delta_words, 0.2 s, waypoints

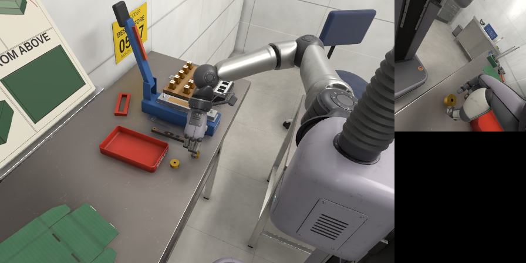R 59 614 568, 0 100 0, -23 0 -97, 21, tips 12 16 105, 12 63 105, 5 37 62, -9 34 56. Base. Camera 645, 7 69 72, 99 -10 0

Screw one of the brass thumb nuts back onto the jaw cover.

R down 16 close 6t500504500i500495500m500499500r500500500 B500500500
